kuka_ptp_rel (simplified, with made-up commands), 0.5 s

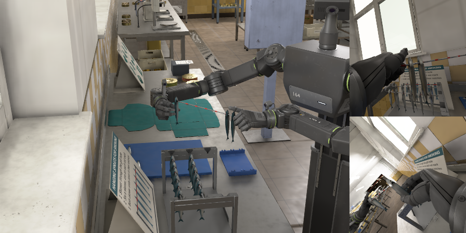R joints 33 53 -25 72 147 -67 3, 546 -289 269, -22 97 2, 98 22 0, 13, tips 12 26 104, 20 52 105, 5 51 105, -8 35 47, -18 35 43. L joints 69 36 -88 129 -18 -69 118, 508 -28 286, 60 -60 -54, -73 -13 -67, 0, tips 46 -84 66, 19 -39 47, 4 -37 45, -11 -35 39, -24 -36 41. Torso joints 826. Base. Camera 1448 952 890, -54 -75 -39, -80 59 -2

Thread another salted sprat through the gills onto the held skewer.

R: PTP_REL {A1 -5.31, A2 -1.23, A3 2.29, A4 12.20, A5 -4.11, A6 9.37, A7 4.78}
R: GRIP(0.0)
L: PTP_REL {A1 0.04, A2 0.04, A3 0.03, A4 0.07, A5 0.06, A6 -0.02, A7 -0.02}
